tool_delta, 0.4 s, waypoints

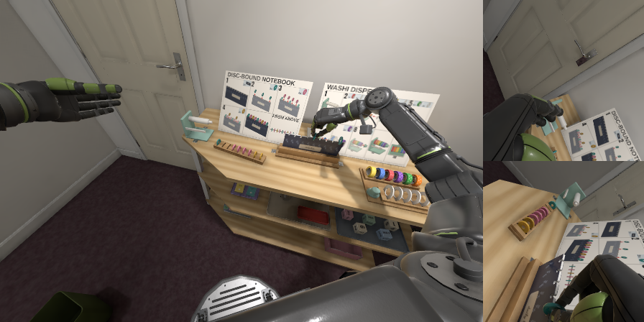R 303 406 532, -2 96 27, -93 -12 36, 0, tips 16 40 124, 16 54 125, 7 45 62, -10 43 56, -22 42 51. L -287 155 364, 78 20 59, 62 -34 -70, 96, tips 15 12 123, 21 -106 124, 4 -106 125, -13 -107 122, -28 -104 102. Base. Camera 544, 0 73 69, 100 0 0

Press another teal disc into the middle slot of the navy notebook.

R498502497501501491501t508525489i505477489m500500501r500500500l500500500 L500500501 B500500500
